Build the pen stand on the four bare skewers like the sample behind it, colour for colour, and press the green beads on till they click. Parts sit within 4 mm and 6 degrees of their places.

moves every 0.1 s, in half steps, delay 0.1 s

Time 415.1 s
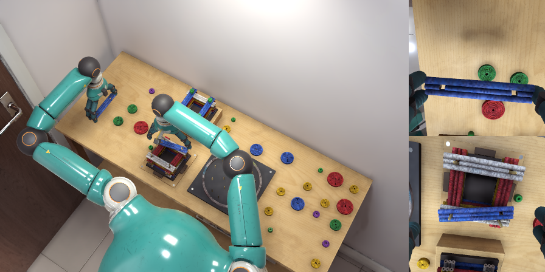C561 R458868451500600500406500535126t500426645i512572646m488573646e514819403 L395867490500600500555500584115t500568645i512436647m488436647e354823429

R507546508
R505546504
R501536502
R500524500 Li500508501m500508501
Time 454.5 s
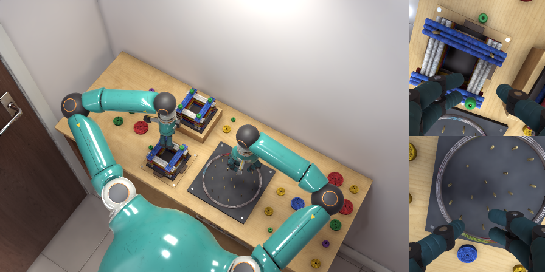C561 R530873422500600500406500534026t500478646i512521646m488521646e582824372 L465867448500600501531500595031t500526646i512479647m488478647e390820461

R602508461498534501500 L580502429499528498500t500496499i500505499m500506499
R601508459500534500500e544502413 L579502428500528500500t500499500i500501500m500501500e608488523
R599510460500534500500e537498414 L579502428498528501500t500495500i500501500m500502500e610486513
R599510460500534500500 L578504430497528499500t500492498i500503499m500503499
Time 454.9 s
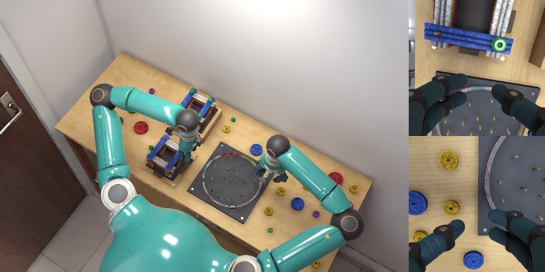C561 R553875413499600500418499558026t500478646i512521646m488521646e592825353 L483867432499600500551500586025t500523645i512481646m488481646e414818466

R600510462499534498500 L578506430499528498500t500499500i500499500m500499500
R602508461499534498500 L580506429499526498500t500500501i500497501m500497501
R602508461500536500500 L579506428500526500500m500497501
R600508462500536500500 L579508428500528500500
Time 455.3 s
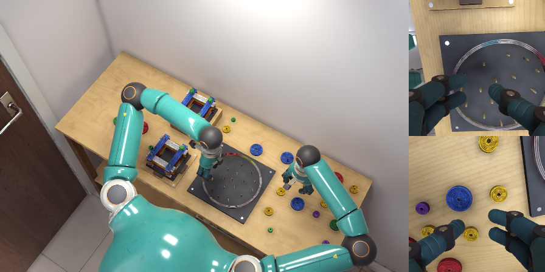C561 R575877405500600500437500577026t500478646i512521646m488521646e597827336 L501869416499600500568500574025t500522646i512479647m488479647e440817464

R600508462500534500500e503496435 L580510429499528498500
R599510460500532500500 L578510430499528498500
R599508460499532498500 L578512430499528498500e590500449
R595510462499528498500 L578514430499528498500
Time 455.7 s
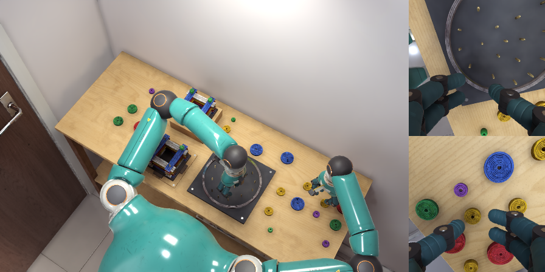C561 R595879397499600500455500589026t500478646i512521646m488521646e598827323 L516871403499600500580501559025t500522646i512479647m488479647e463818455

R587508467502520499500 L577514429501526497500
R562506476502512499500 L578520430501526497500
R538502486499506498500 L576524431499526498500
R518502495499502498500 L569530438499520498500
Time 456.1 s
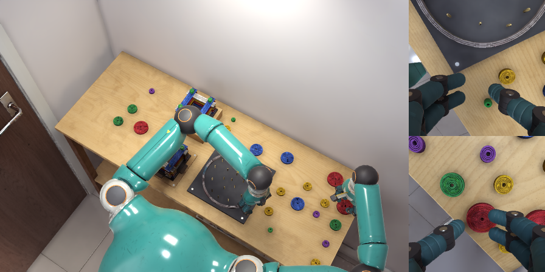C561 R609880392500600500465500594026t500478646i512521646m488521646e598828318 L534875387500600500591500542025t500522646i512479647m488479647e481821440

L559534445500514500500
L540532465499508498500
L518528483499504498500
R498498501 L504516495
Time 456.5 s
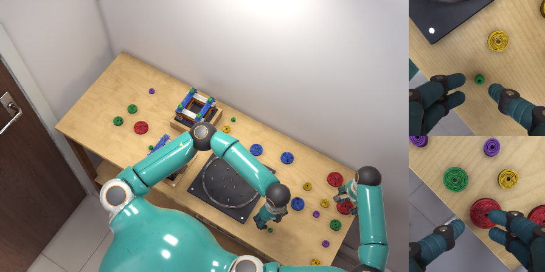C561 R610880392500600500465500594026t500478646i512521646m488521646e598828318 L543882379499600500594501535025t500522646i512479647m488479647e489825431

hold
L500500500
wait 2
L505506497
L510516493
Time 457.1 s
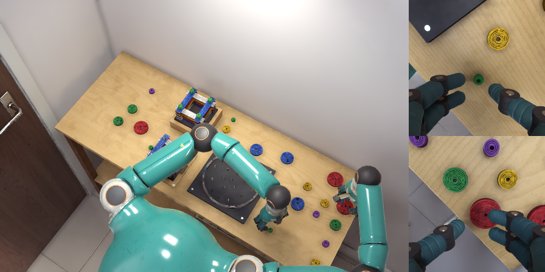C561 R610880392500600500465500594026t500478646i512521646m488521646e598828318 L544883379500600500594500535025t500522646i512479647m488479647e489826430

L511534492
L510546493502502499500
L505546497
L501536497
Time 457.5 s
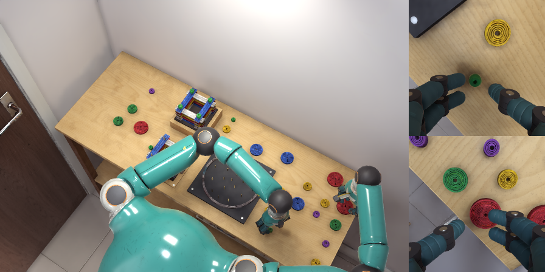C561 R610880392500600500465500594026t500478646i512521646m488521646e598828318 L546891377500600500594500534025t500522646i512479647m488479647e491830429

L500524500
L500514500
L500508500
hold
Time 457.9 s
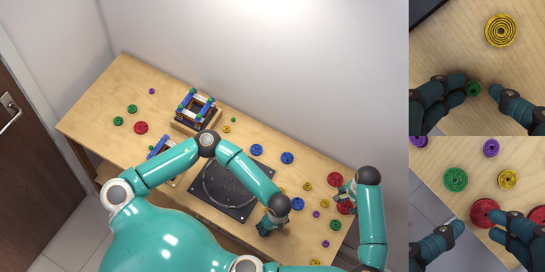C561 R610880392500600500465500594026t500478646i512521646m488521646e598828318 L546895377500600500594499534025t500522646i512479647m488479647e492832429

hold
Lt500495500i500505500m500505500
hold
Lt500494500i500505500m500505500
Lt500494500i500505500m500505500
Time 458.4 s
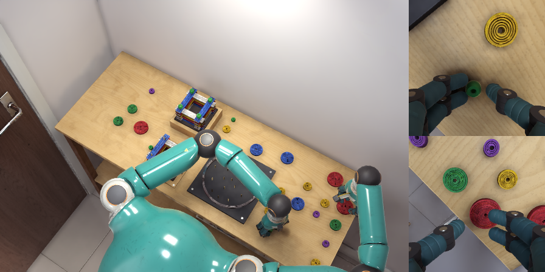C561 R610880392500600500465500594026t500478646i512521646m488521646e598828318 L546895377501600500594499534016t500517646i512484647m488484647e492832429

Lt500494500i500505500m500505500
Lt500494500i500505500m500505500
Lt500494500i500505500m500505500
Lt500498499i500501499m500501499
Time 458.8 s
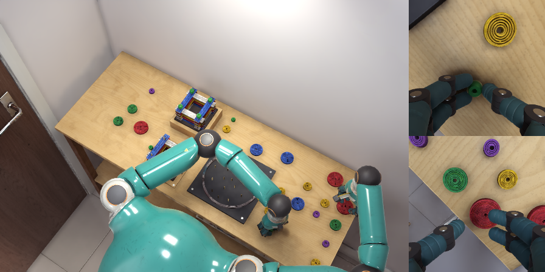C561 R610880392500600500465500594026t500478646i512521646m488521646e598828318 L546895377501600500594499535009t500514647i512488647m488488647e492832429

L497504499t500495497i500503498m500503498
Lt500491496i500505498m500505498
Lt500490496i500506498m500507498
Li500506498
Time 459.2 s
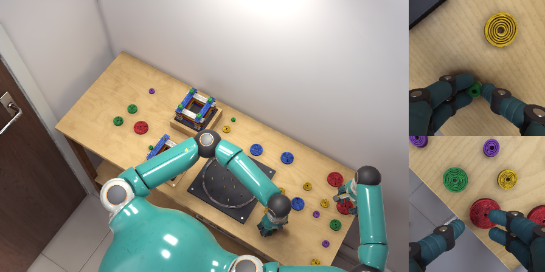C561 R610880392500600500465500594026t500478646i512521646m488521646e598828318 L546895377501600500594499534007t500512645i512488646m488488646e492832429

L500496500
L500484500
L490474507t500492497m500507497
L476470522
